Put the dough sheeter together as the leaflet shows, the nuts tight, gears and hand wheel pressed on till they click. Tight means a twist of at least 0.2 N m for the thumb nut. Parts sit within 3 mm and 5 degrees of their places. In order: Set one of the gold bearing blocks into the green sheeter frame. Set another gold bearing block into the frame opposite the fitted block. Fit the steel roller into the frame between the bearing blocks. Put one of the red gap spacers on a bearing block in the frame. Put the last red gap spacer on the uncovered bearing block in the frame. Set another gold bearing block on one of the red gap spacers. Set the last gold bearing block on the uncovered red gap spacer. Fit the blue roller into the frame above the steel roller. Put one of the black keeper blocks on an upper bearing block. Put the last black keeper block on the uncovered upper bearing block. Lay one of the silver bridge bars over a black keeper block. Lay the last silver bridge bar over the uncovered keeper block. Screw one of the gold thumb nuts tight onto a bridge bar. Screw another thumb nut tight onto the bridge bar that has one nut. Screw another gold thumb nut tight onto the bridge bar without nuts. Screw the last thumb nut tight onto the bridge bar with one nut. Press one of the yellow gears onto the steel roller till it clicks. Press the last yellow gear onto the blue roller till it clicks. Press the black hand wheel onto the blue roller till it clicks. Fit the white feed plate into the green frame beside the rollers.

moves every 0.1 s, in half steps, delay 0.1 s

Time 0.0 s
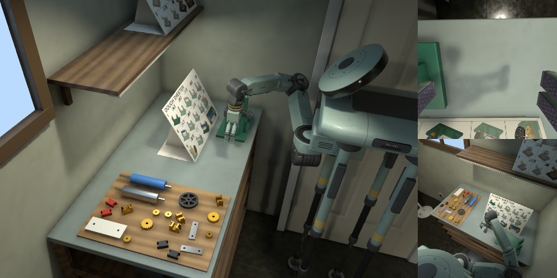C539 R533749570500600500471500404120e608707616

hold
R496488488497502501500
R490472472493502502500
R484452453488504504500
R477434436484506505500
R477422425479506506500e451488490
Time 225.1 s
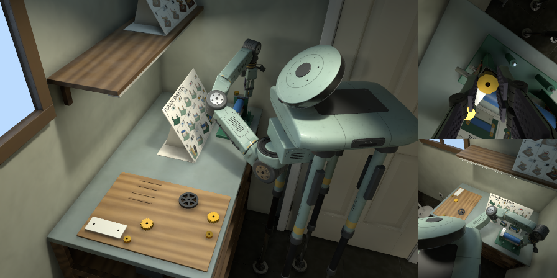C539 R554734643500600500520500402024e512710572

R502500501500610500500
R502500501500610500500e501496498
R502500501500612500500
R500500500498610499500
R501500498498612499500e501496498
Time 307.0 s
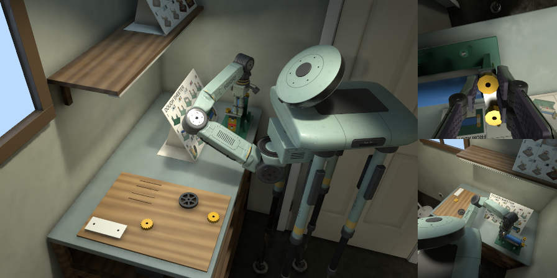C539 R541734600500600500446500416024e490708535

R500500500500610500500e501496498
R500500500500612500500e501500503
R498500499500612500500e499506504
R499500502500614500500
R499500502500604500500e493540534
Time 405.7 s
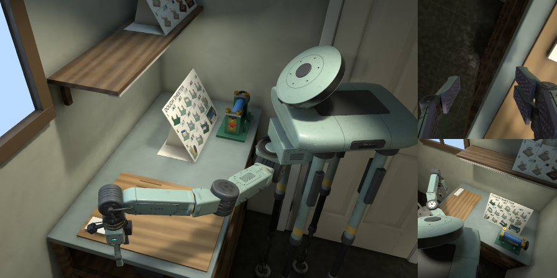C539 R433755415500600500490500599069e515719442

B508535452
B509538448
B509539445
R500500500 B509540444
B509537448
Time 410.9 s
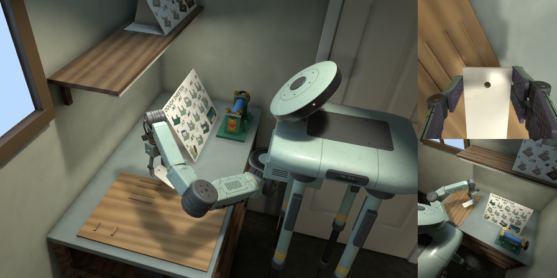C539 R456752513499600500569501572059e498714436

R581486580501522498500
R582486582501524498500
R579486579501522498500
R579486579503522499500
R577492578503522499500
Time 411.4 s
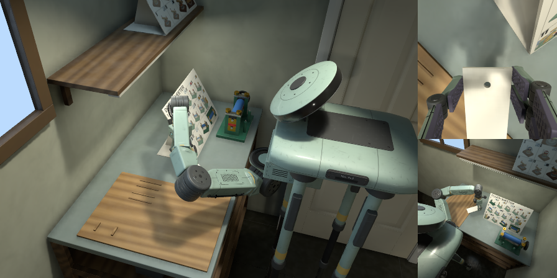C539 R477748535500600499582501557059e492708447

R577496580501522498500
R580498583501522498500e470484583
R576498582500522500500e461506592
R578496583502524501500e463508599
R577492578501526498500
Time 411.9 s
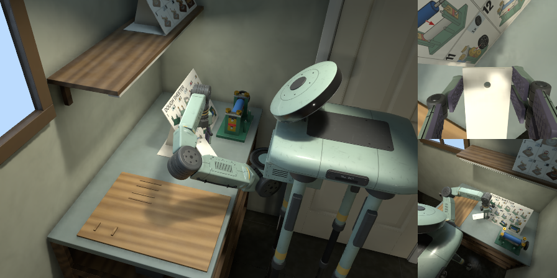C539 R500747558500600499593501536059e482705472

R584480572501526498500e486494601
R585472562503526499500e487506601
R589464557503526499500e501490597
R590458553500526500500e515476594
R591456551500524500500e516490604
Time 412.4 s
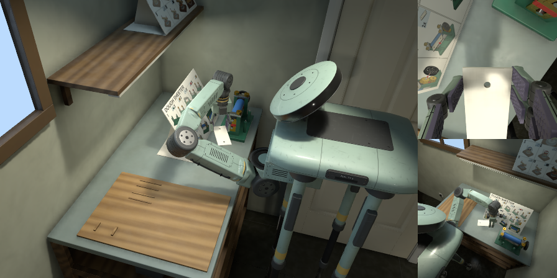C539 R520740574500600500599500515059e480703494

R589458555500522500500e524492607
R583464561501518498500e537480599
R583468568501518498500e541488604
R579478575502518501500e543506611
R573492583502516501500e551506606
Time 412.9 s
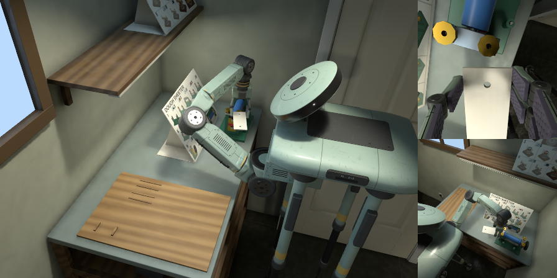C539 R543730590500600499600500496059e488698521

R566510587500514500500
R558524587503514499500
R551540588503516499500
R542552588503516499500
R534558583502514501500
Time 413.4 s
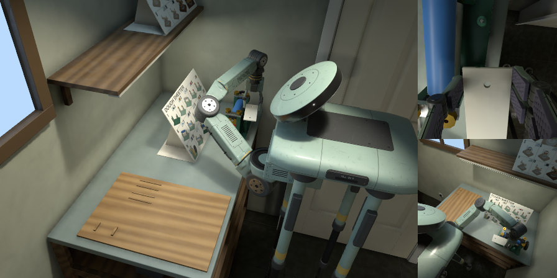C539 R559736614500600499598500482059e502701547

R525558576502514501500
R518550559502512501500
R510536539503508499500
R502516520
hold
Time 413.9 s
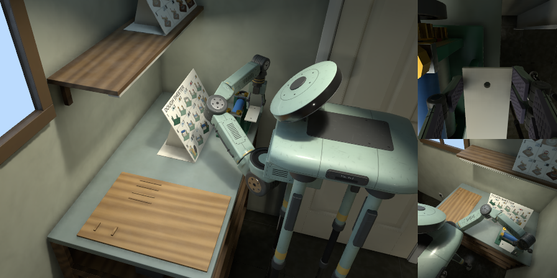C539 R565748630500600500596500472059e511708560

hold
hold
hold
R489498501506506506500
R480498502513510511500
R480500502514510509500
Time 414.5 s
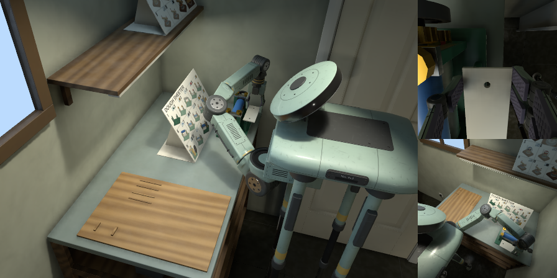C539 R563748630497600503595503469059e511708559

R485504501511508506500
R493508502505504504500
R497508501
R500510500
R500512500
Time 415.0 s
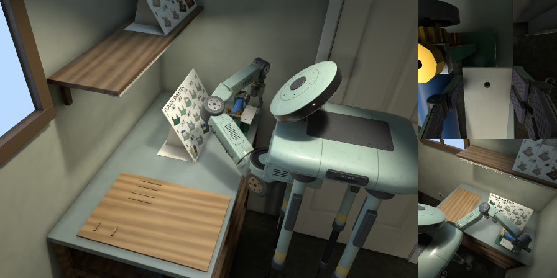C539 R561749630494599510593509466059e508707556

R500508500
hold
hold
R500500500500500500510
R500500500500500500504
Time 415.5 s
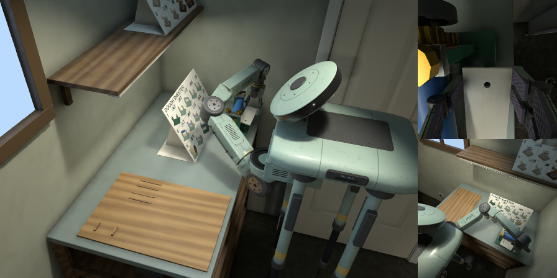C539 R561750630494599510593509466059e507708557

hold
hold
R500498500503500505500
R503496499506500515500
R503494497510498522500
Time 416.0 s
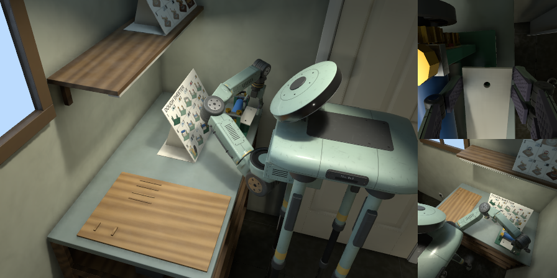C539 R561750630489599512593514466063e509706557

R505494497511498525500e521484507
R504494499508498520500
R503498499e508502507
hold
hold
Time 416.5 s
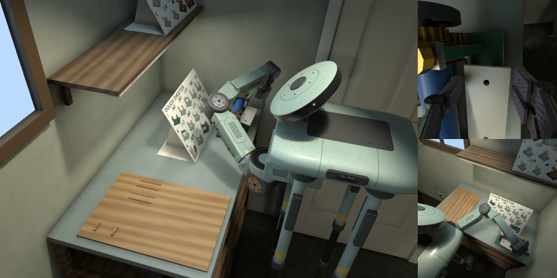C539 R562749630476596517591529468063e512704558

hold
R502500501500500500482
hold
hold
hold
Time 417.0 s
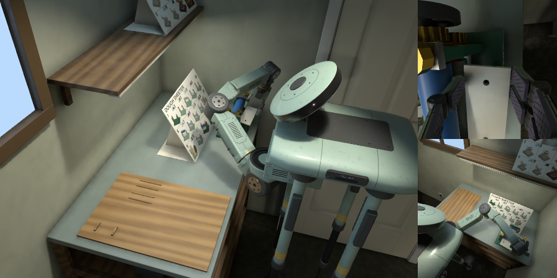C539 R562749630476596517591528469056e512704558

hold
hold
R498500499500500500505
hold
hold
hold
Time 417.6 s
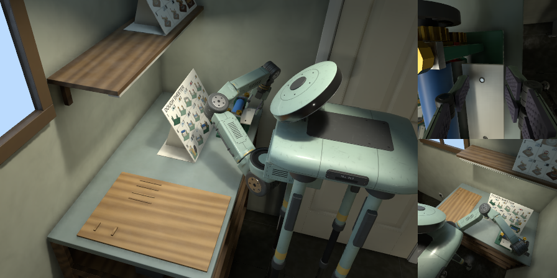C539 R562749630476596517591528469049e512704558

hold
hold
R500476500
R502452501
R510438495497500495500
R520440485494500492529
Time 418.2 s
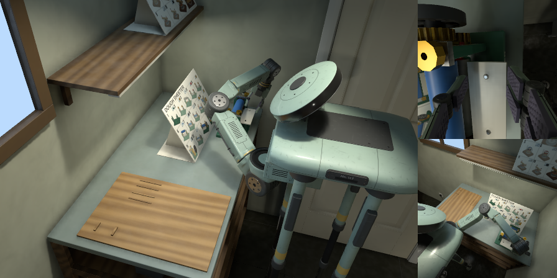C539 R562744630476596517591528468051e513702557

R542446468488500485500
R563458449484500480500
R576468441483498475500
R576478441484498478500
R559488454489500484500
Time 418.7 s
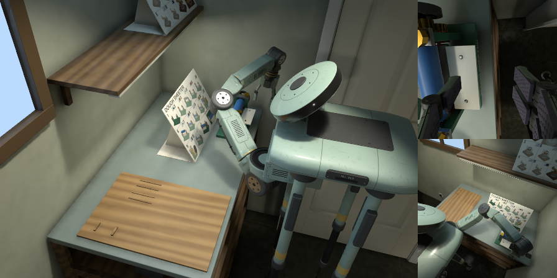C539 R577731618493600505594508467076e518699558

R540494469491500489500
R520498484
hold
hold
hold
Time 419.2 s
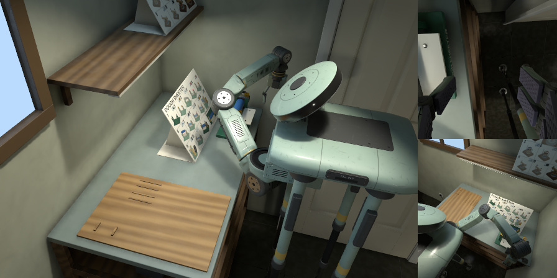C539 R584729613500600500594500467080e519699559

R500500500
hold
hold
hold
hold
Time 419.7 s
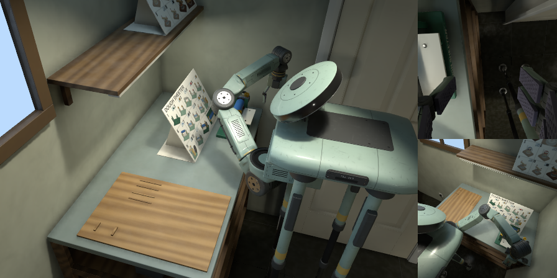C539 R584729613500600500594500467080e519699559

hold
hold
hold
hold
hold
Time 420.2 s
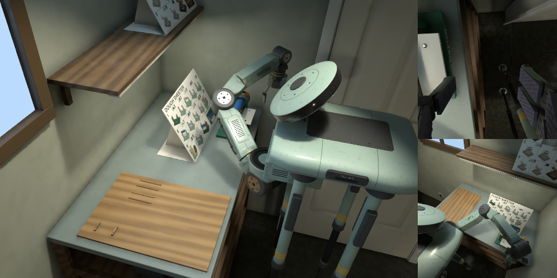C539 R584729613500600500594500467080e519699559

done
